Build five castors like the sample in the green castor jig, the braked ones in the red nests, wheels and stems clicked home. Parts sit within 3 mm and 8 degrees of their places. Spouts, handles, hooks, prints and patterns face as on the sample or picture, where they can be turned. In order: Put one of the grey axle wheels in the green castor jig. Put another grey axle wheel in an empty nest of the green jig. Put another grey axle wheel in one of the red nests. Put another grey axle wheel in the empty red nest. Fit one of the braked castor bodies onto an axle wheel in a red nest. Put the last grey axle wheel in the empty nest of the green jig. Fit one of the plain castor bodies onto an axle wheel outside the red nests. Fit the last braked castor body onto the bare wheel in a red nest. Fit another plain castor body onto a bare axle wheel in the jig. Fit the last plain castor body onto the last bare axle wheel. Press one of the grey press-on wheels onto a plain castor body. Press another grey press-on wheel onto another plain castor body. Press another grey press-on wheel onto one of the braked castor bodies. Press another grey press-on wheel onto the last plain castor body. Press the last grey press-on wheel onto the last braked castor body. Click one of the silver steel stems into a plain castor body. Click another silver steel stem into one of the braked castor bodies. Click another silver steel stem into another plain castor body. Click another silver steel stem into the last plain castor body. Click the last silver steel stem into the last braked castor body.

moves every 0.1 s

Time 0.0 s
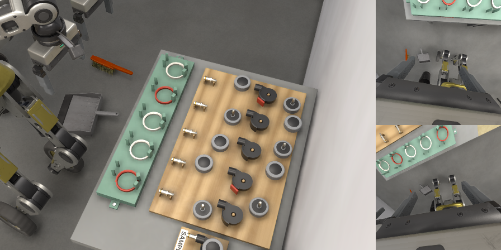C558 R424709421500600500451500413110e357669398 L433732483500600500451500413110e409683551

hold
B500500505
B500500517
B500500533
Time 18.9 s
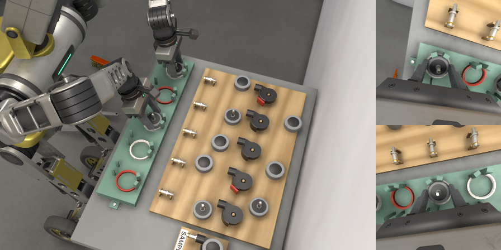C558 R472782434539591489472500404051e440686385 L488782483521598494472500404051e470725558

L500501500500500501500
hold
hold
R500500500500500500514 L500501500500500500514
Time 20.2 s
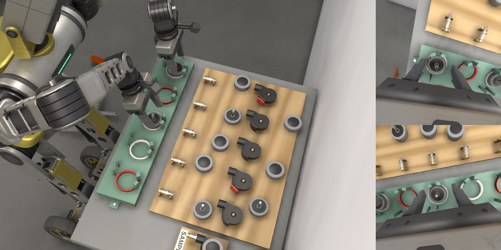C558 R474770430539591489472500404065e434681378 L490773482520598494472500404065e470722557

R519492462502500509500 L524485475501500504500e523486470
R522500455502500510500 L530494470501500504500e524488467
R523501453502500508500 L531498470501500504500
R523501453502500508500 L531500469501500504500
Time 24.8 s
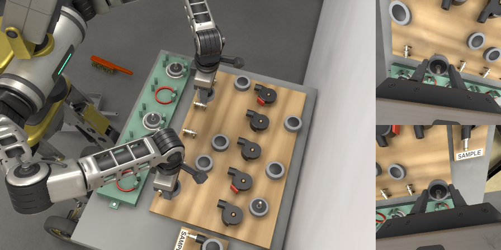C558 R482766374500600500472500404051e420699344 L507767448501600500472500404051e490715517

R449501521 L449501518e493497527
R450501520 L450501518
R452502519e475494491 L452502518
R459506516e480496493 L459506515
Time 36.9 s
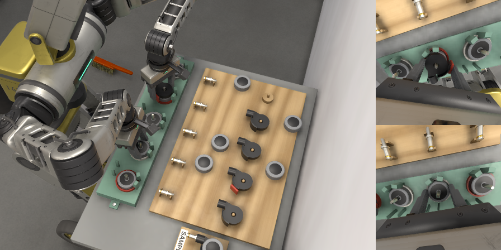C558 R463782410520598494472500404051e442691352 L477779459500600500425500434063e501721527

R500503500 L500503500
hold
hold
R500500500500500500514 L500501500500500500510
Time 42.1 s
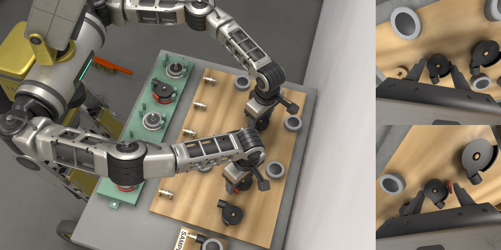C558 R532784384500600500425500434063e463717366 L550785433500600500425500434056e506727490

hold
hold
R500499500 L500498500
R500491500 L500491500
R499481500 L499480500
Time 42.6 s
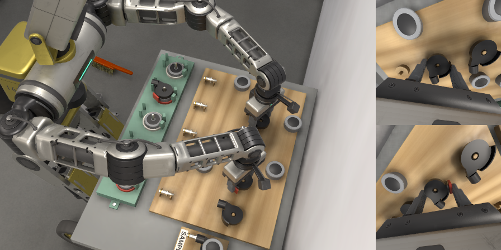C558 R532782384500600500425500434062e463716366 L550782433500600500425500434056e506726490

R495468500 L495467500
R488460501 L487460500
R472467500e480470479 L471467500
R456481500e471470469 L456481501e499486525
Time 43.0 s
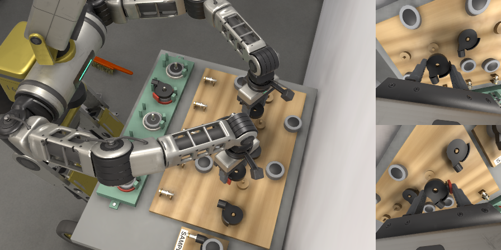C558 R523768384500600500425500434062e458706361 L541768433500600500425500434056e506720495

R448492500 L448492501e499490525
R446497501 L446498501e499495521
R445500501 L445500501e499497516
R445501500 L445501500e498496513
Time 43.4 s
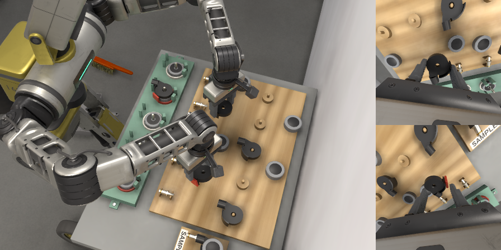C558 R500766385501600500425501434048e443697347 L518767434501600500425500434056e505716504

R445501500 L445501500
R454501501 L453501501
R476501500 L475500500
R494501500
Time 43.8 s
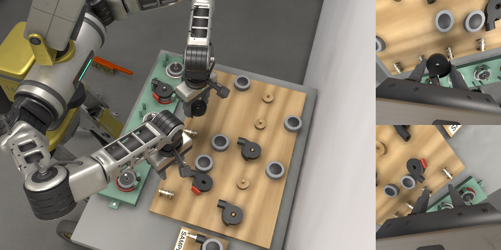C558 R485766385501600500425501434048e431695339 L502767434500600500425500434056e505715506

hold
hold
R501500500500500500526 L498500500
R506500500 L491500500
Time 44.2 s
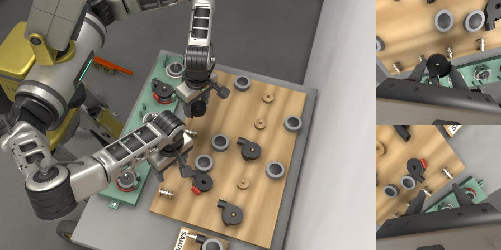C558 R485767385500600500425500434074e431695339 L502767434500600500425500434056e505715506

R513501500501500501500 L482500500
R522502499502500502500 L469499500
R530503498502500502500 L458500501
R533508499503499502500 L452500501
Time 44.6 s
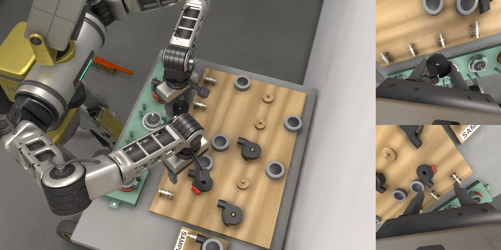C558 R496768384497600503425500434074e438698342 L487767435500600500425500434056e505714505

R531512500503499502500 L451501501e499492487
R523516499 L458505500e499493485
R514517499500500500500 L467508500
R507515499 L480510500
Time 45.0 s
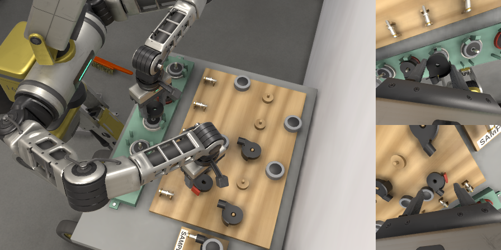C558 R505774384495600505425500434074e446703346 L470769435500600500425500434056e504712499

R502510500 L491510500
R501505500 L497506500
hold
R500500500 L500500500
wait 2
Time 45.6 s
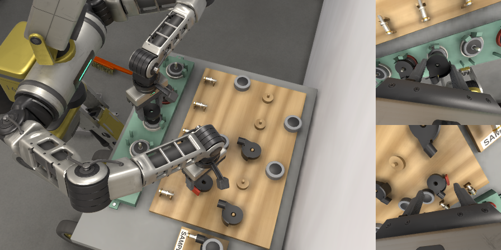C558 R505776384496600505425500434074e447705346 L469771435500600500425500434056e505713498

R500506500 L500503500
R500513500 L500507501
R499519500e503505501 L500511501500501500500
R500520500 L501513500
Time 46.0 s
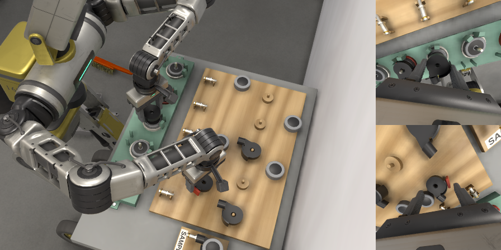C558 R505781384496600505425500434074e447706346 L469774435500600500424500435056e505715498

R500516500 L500513500
R500510500500500500474 L500511500
R500505501 L500508500
R500501501 L500505500
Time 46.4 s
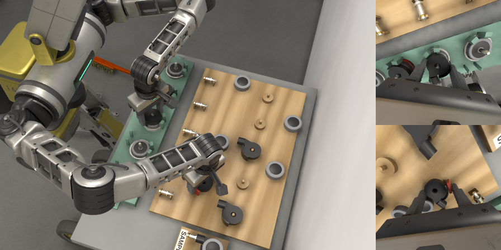C558 R505786384496600505425500434064e448708347 L469779435500600500424500435056e506717497

R500493500 L500503500
R499483500
R496468500
R490460501
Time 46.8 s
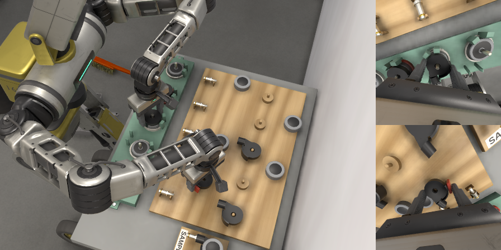C558 R504779384496600505425500434064e446705346 L469780435500600500424500435056e506718497

R477463501
R462473501499500500500e471479486
R453485500498500499500e466483483
R449495500e466490482
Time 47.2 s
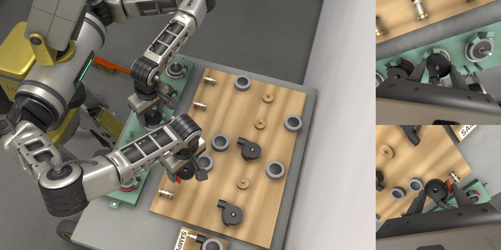C558 R490766385498600503425500434064e435697340 L469780435500600500424500435056e506718497

R447500500499501500500e466495482
R447501501499501499500e466497483
R448501501498501499500e466499485
R450502500498500499500e468501487
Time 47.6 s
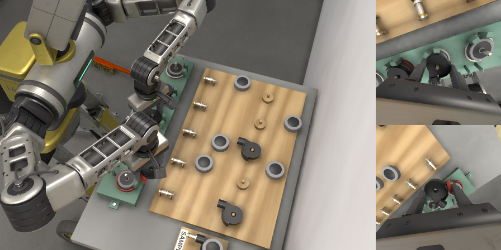C558 R467766385500600501424501435064e419695333 L469780435500600500424500435056e506718497

R458505500
R467509501
R480511501
R490510500
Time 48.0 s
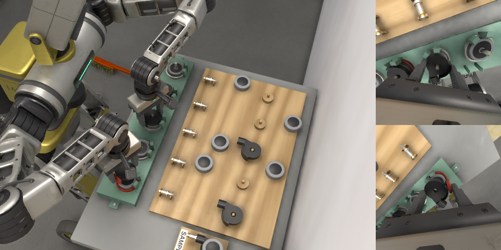C558 R453770386500600500425500434064e411698329 L469780435500600500424500435056e506718497

R496506500
hold
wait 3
R501500500
hold
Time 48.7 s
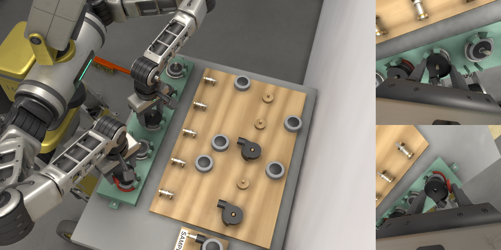C558 R452771386500600500425500434064e411699329 L469780435500600500424500435056e506718497

R501500500
hold
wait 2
R500502500499504500500
R500504499499507500500
